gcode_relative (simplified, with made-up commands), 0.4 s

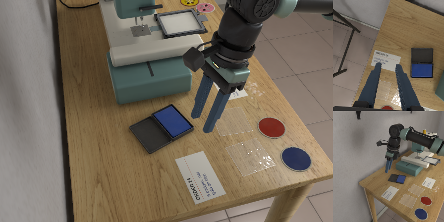R 473 -57 206, 23 -10 -97, -34 -94 2, 30. Camera 833 156 678, -52 -44 -74, -64 77 0

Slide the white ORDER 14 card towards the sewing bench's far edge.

G91 G1 X-3.2 Y-4.4 Z-8.7 A1.1 B-0.8 C-13.4 S30.0
